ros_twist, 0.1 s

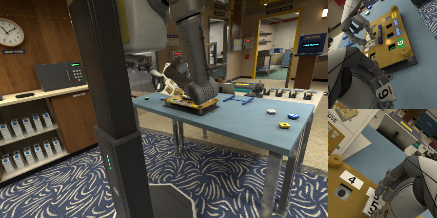R 462 58 928, -1 0 -100, 100 1 -1, 24, tips 15 30 135, 26 71 136, 7 70 135, -11 43 71. L 382 293 953, 0 1 -100, -31 95 1, 27, tips 15 -30 134, 26 -72 135, 7 -73 135, -11 -46 60. Base. Camera -352 -622 1196, 61 72 -33, 74 -66 -9

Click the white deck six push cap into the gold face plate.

right_twist: {linear: {x: 0.030, y: -0.168, z: 0.042}, angular: {x: 0.01, y: -0.03, z: -0.27}}
right_gripper: {position: 0.024}
right_thumb: {thumb_x: 0.001, thumb_y: 0.043, thumb_z: -0.004}
right_index: {index_x: 0.003, index_y: -0.023, index_z: 0.003}
right_middle: {middle_x: 0.000, middle_y: -0.017, middle_z: 0.001}
right_ring: {ring_x: 0.000, ring_y: 0.000, ring_z: 0.000}
left_twist: {linear: {x: 0.057, y: -0.261, z: 0.004}, angular: {x: -0.06, y: 0.02, z: -0.26}}
left_gripper: {position: 0.012}
left_thumb: {thumb_x: 0.000, thumb_y: 0.000, thumb_z: 0.000}
left_index: {index_x: 0.000, index_y: 0.000, index_z: 0.000}
left_middle: {middle_x: 0.000, middle_y: 0.000, middle_z: 0.000}
left_ring: {ring_x: 0.000, ring_y: 0.000, ring_z: 0.000}
cmd_vel: {linear: {x: 0.000, y: 0.000}, angular: {z: 0.00}}
